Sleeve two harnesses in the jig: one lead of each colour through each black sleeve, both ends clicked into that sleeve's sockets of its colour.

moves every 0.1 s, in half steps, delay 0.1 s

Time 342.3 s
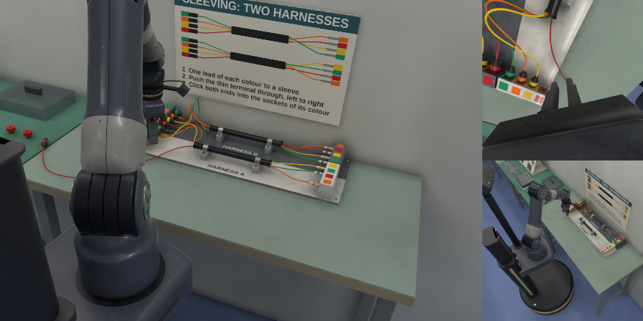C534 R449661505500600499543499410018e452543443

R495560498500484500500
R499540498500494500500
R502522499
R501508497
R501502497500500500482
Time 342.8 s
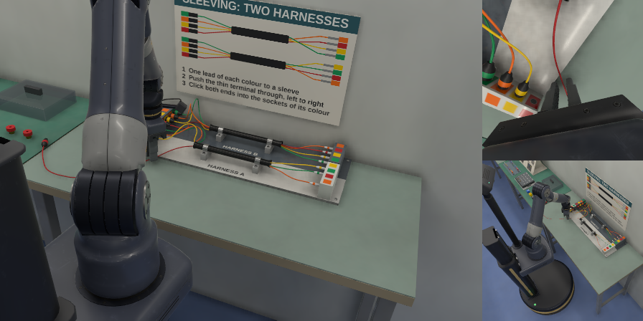C534 R448673505500600499553499415018e451549451

hold
R501502497500500500500
hold
hold
hold
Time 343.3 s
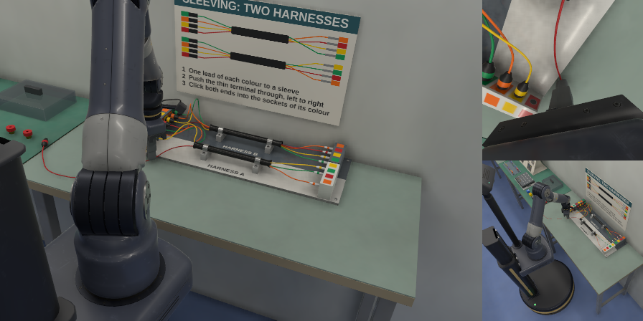C534 R448673505500600499553499415000e451549452

R501498497500500500518
hold
hold
hold
hold
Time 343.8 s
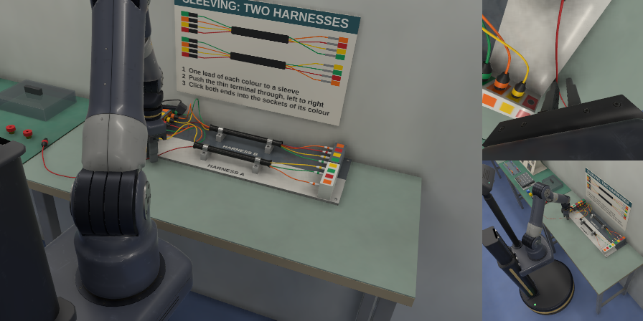C534 R448673504500600499553499415017e451549451

R500486506503502501500
R502468506503508501500
R507436506503522501500
R511418500500536500500
R513424500500536500500
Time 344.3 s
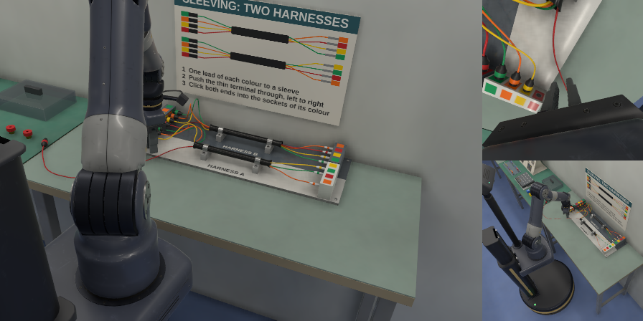C534 R449664505500600499542499409018e451546447

R510448498500528500500
R506472498500516500500
R502490499500506500500
hold
hold
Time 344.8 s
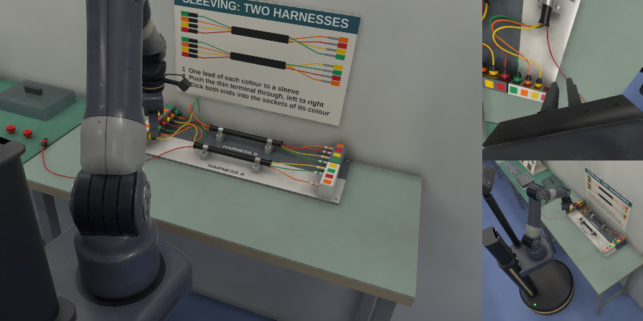C534 R450654505500600499525499403018e452541440

R497512499500490500500
R492526496500478500500
R488544496500468500500
R486558497500466500500
R490566497500474500500
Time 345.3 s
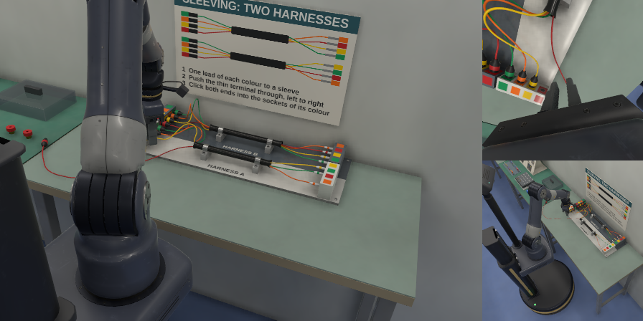C534 R448662505500600499542499409018e451543443

R495560498502484499500
R499540498
R499522498
hold
R501504497501500502482
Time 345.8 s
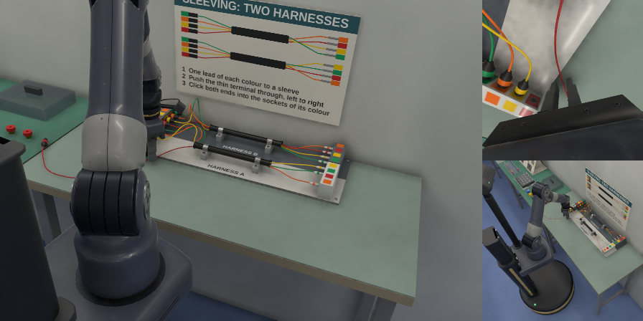C534 R447673505500600500551500414018e450548451

hold
hold
hold
hold
hold
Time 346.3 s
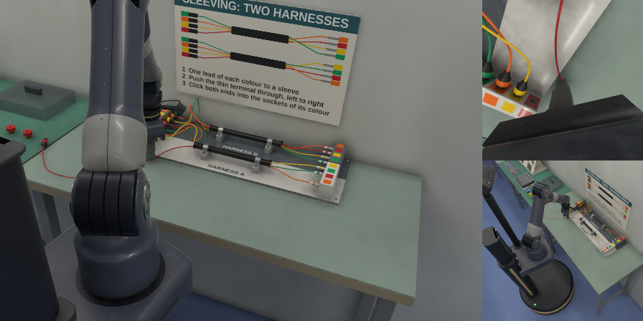C534 R447674505499600500551500414000e450549452

R501498497500500500518
hold
hold
R500498500
R501496502
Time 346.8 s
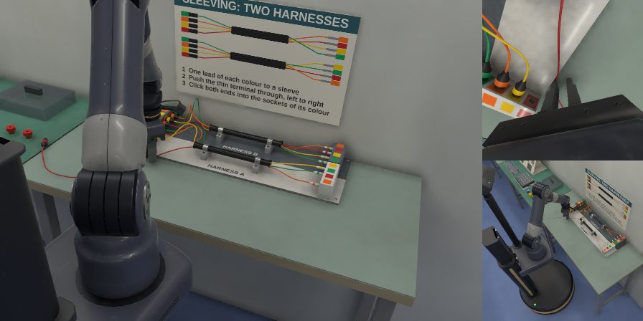C534 R447674504500600499551500414018e450549451

R501486502500502500500
R503468503500508500500
R511438502502522499500
R515418501502534499500
R515426501500534500500
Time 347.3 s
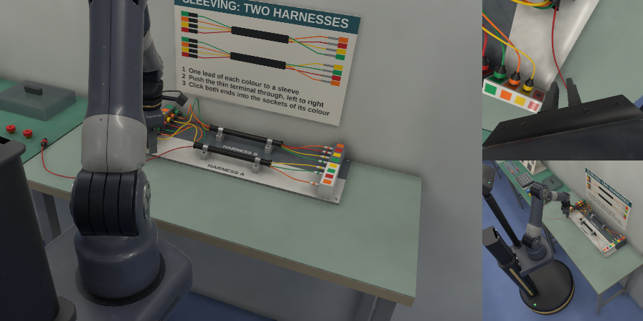C534 R449664505500600499541499409018e451546447

R511446500498526501500
R506474498500514500500
R504490499
hold
hold
R496510500498490501500
